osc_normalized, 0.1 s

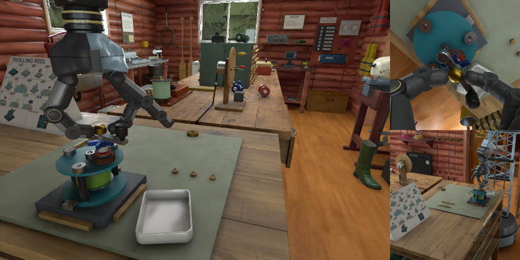R 815 23 1059, 0 0 -100, -72 -70 0, 22, tips 0 -21 158, 30 125 157, 0 24 160, -30 124 157. Camera 551 377 1223, 21 -91 -35, -97 -23 1

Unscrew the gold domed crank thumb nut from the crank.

[0.000, 0.000, 0.000, 0.000, 0.000, 0.000, 0.85, 0.000, 0.019, -0.006, 0.000, -0.025, 0.019, 0.000, -0.032, -0.013, 0.000, -0.025, 0.019]
